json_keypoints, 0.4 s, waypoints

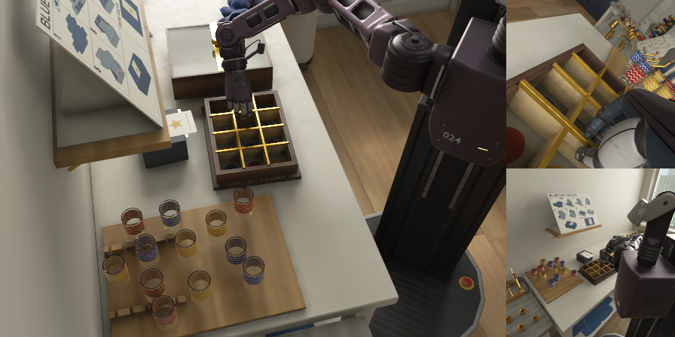R 86 -530 48, 7 6 -100, 76 65 9, 1, tips 13 34 104, 18 48 104, 4 47 106, -8 34 56, -18 33 50. Base. Camera 956 -32 1102, -54 -29 -79, -48 88 0
{"arm": {"points": [78.6, -536.5, 167.8, 78.7, -536.5, 47.3, 94.2, -523.1, 49.1], "thumb": [13.1, 34.5, 103.7], "index": [17.7, 47.9, 103.9], "middle": [3.6, 47.3, 105.7], "ring": [-8.2, 33.6, 55.5], "little": [-18.0, 32.7, 50.3]}, "base": [0.0, 0.0, 0.000]}

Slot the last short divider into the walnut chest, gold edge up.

{"arm": {"points": [78.6, -536.6, 164.7, 78.8, -536.6, 44.3, 93.9, -523.6, 46.0], "thumb": [12.1, 35.5, 103.7], "index": [17.7, 44.9, 102.9], "middle": [3.6, 46.3, 105.6], "ring": [-8.6, 33.6, 55.4], "little": [-17.8, 32.7, 50.4]}, "base": [0.2, -0.1, 0.001]}
